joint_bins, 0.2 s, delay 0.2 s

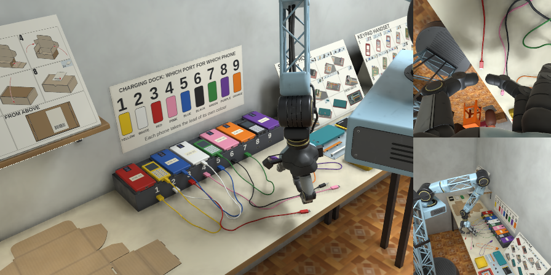R joints 36 69 17 135 46 -32 -23, 381 -131 73, -5 -11 -99, 65 -75 5, 13, tips 0 -19 158, 30 123 158, 0 17 160, -30 125 157. Torso joints 793. Base. Camera 17 808 822, 52 -71 -48, -83 -55 -8

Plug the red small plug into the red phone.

128 128 128 128 128 128 128 22 128 128 128 128 128 128 128 128 128 128 128 128 128 128 128 128
